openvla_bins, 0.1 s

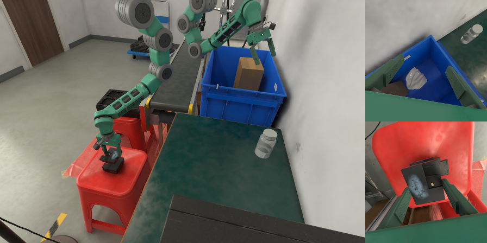R -385 178 1088, -4 78 62, -98 -17 14, 73. L 422 -323 1005, 41 88 23, -84 46 -29, 104. Base. Camera 1440, 4 -78 -62

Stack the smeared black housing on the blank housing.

128 134 132 128 128 128 156 128 128 128 128 128 128 255 128 128 128
